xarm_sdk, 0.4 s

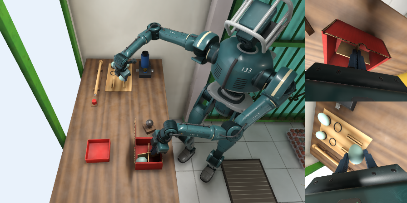R 363 -565 950, -25 -28 -93, -1 96 -29, 44. L 582 -81 879, 28 -19 -94, 55 84 -1, 2. Base. Camera 1012 258 1878, -51 -43 -74, -69 72 5
right.set_servo_cartesian([363.1, -565.3, 950.2, -162.6, -13.7, 176.3])
right.set_gripper_position(341)
left.set_servo_cartesian([581.5, -81.5, 879.2, -179.5, 19.7, 147.1])
left.set_gripper_position(13)
base.move(0.0, 0.0, 0.0)

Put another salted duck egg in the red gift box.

right.set_servo_cartesian([394.3, -461.9, 950.9, -165.0, -7.1, 168.7])
right.set_gripper_position(319)
left.set_servo_cartesian([580.3, -80.8, 881.1, -179.5, 19.7, 148.2])
left.set_gripper_position(137)
base.move(-0.1, 0.0, 0.0)
